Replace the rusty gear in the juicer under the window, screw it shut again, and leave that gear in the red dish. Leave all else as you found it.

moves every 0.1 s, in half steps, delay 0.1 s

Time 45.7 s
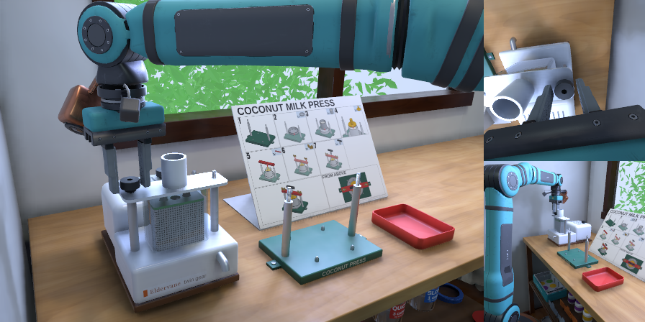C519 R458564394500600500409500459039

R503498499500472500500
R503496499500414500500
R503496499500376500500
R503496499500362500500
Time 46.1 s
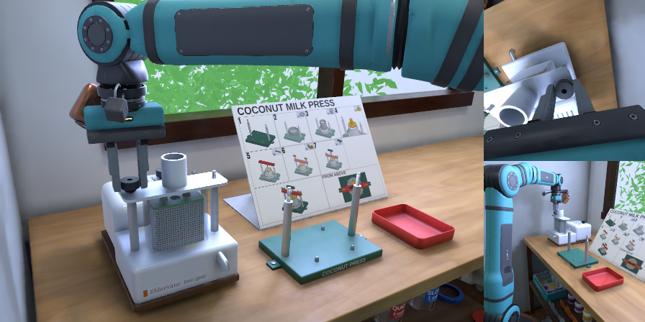C519 R458564394500600500416500446029

R503496499500360500500
R503494499500360500500
R503494499500360500500
R503494499500358500500
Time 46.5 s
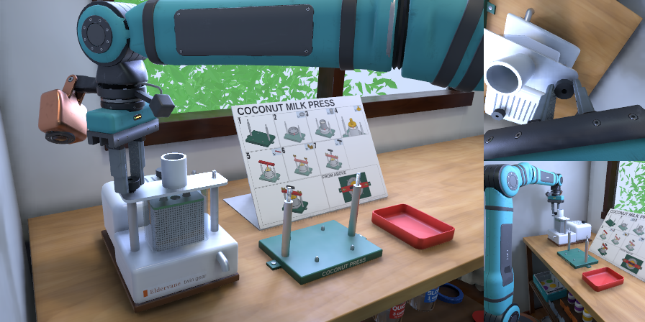C519 R458564394500600500480500402029

R503494499500358500500
R504494500500358500500
R504492500500360500500
R504492500500360500500
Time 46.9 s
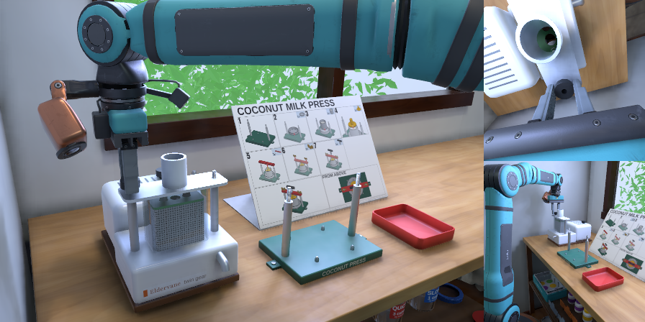C519 R458564394500600500566500425029

R504492500500360500500
R503492499500358500500
R503492499501358498500
R503490499501360498500
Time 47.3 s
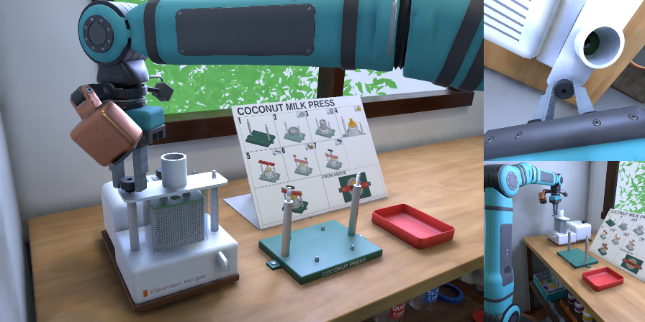C519 R458564394500600500599500485029

R503490499500360500500
R503492499500368500500
R502496501500404500500
hold
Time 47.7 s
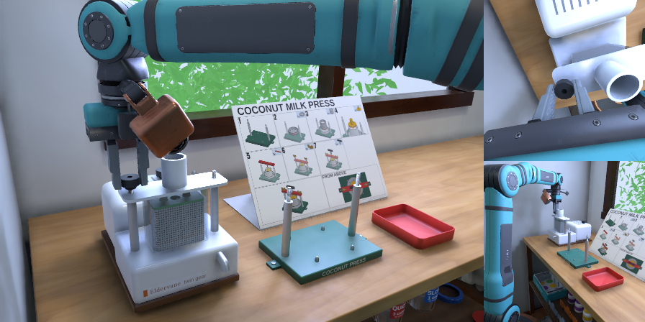C519 R458563394500600500580501560029

R503496499500482500500
hold
hold
R503498499
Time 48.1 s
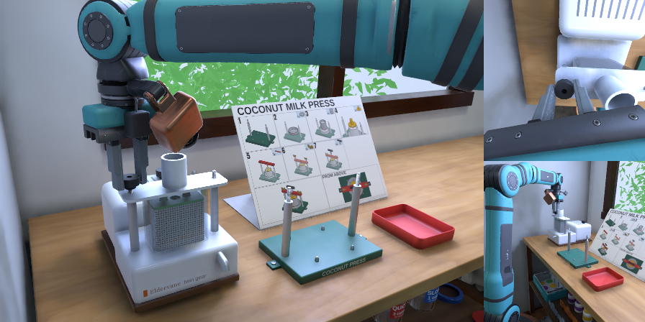C519 R458563394500600499571500571029

R502484501500504500500
R502458505500512500500
R497448517502536501500
R492464535502572501500
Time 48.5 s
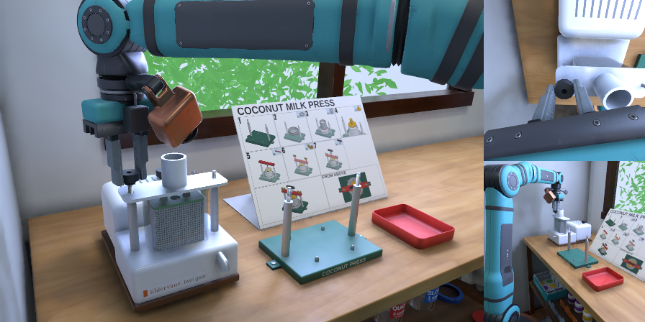C519 R458557395500600500578500562029

R488492550500604500500
R485512560500624500500
R485516563500632500500
R485518563500634500500
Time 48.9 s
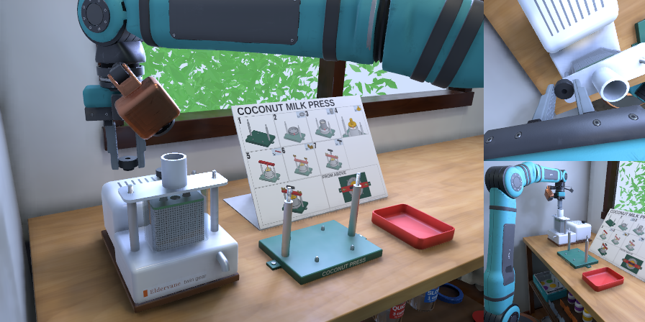C519 R455558404500600500600500508029

R485518563502634501500
R485516563502632501500
R484518562502632501500
R485516563501634503500
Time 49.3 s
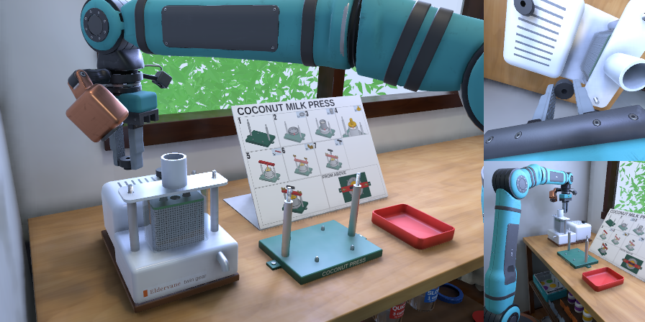C519 R452562415501600500571500429029

R484516562501634503500
R485518563502634501500
R485518563500634500500
R483518564500634500500
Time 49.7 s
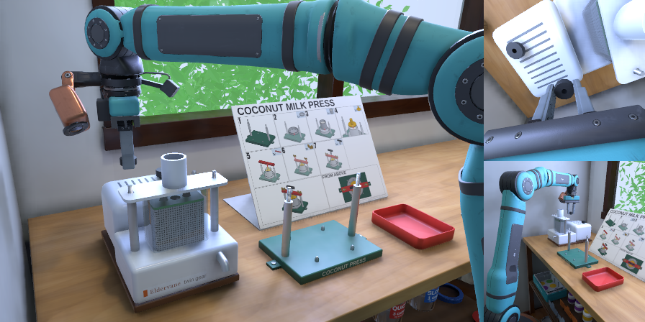C519 R449566426500600500501500400029

R484518565502632501500
R484518562502630501500
R488532550502610501500
R492552535502576501500
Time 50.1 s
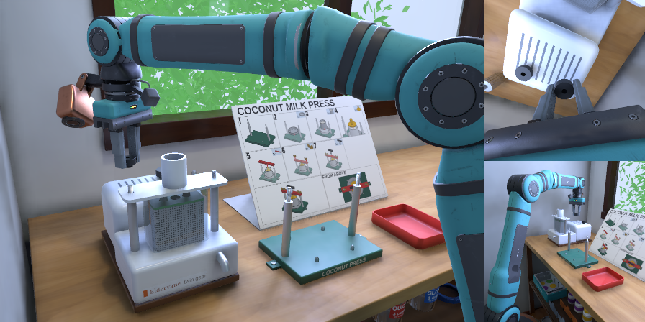C519 R446570436500600500436500423029

R497560517500540500500
R502550505
R503528499
hold
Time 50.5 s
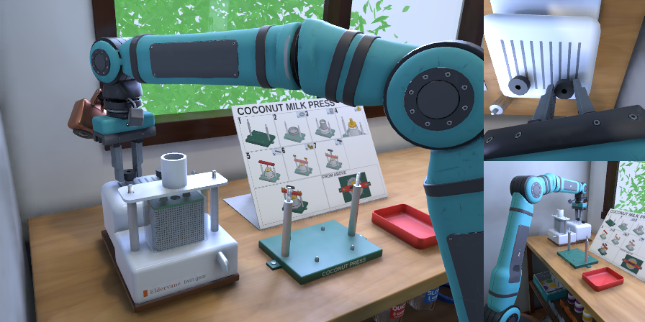C519 R445578437500600499427500431029

hold
R503498499
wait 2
R503498499502500501512
hold
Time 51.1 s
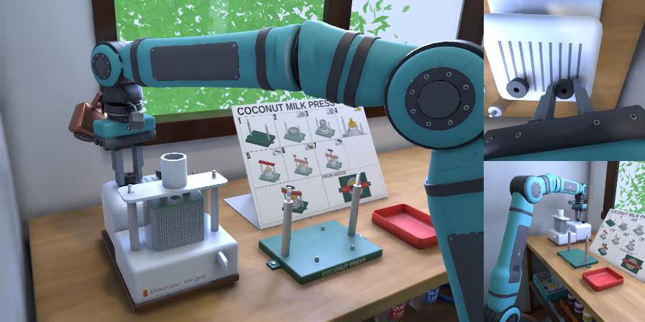C519 R445579437500600500428500431041

hold
R503496499500500500500
R503474499
R503436499
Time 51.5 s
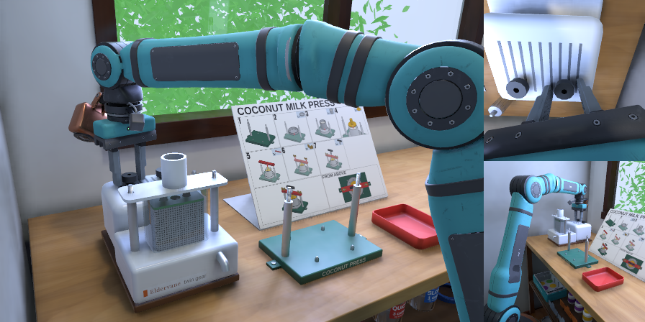C519 R446578437500600500428500431041

R516404484500504500500
R540394454500510500500
R566400423500516500500
R585408401500520500500
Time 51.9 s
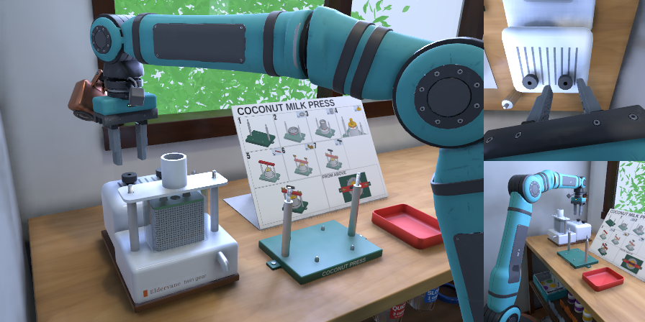C519 R450563432500600500425500434041

R593412392500522500500
R598416387500524500500
R592420389500524500516
R588428396500522500500
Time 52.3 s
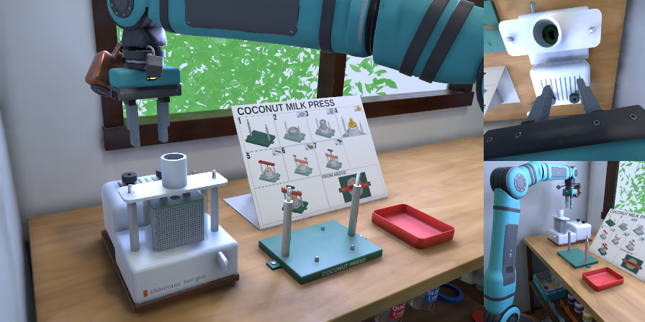C519 R467547412500600501416500446054

R571466418500518500500
R545524448
R524576474498506499500
R508602491
